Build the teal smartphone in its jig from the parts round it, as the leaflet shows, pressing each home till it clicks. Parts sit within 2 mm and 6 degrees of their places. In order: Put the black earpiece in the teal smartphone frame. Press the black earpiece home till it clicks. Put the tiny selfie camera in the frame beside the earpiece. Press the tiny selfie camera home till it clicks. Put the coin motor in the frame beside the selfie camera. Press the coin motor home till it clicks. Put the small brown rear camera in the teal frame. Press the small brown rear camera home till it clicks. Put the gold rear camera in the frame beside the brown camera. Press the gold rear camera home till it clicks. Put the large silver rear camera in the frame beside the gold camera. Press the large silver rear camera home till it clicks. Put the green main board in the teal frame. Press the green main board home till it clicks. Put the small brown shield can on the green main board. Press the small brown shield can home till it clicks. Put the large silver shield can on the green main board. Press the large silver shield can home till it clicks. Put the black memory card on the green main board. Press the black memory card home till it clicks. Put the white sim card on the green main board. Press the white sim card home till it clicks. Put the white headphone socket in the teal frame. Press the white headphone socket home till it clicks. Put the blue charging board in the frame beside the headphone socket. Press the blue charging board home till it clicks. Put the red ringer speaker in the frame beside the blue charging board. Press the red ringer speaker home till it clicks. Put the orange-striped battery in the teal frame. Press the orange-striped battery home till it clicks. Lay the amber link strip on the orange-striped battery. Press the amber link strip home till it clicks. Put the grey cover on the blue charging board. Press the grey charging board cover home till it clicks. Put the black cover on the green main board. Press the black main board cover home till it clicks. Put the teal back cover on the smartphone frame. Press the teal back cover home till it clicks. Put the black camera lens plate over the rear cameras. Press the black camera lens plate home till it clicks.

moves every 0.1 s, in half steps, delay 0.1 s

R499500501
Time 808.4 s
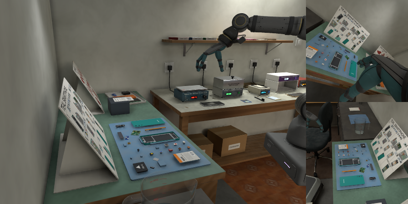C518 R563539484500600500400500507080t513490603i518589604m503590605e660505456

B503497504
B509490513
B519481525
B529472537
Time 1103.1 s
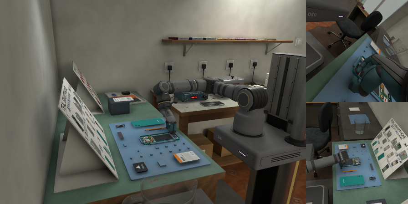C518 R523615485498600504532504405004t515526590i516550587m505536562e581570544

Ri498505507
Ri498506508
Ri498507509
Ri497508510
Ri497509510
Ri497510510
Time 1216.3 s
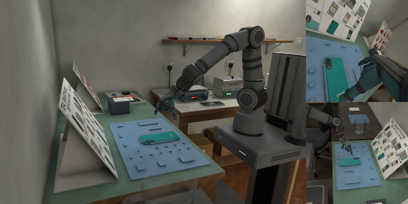C518 R515586470500600500418500557060t513489603i513589604m505537562e602506488

hold
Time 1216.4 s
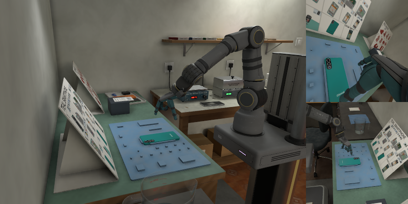C518 R515586471500600500418500557060t513489603i513589604m505537562e602506488

hold
hold
hold
hold
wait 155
done
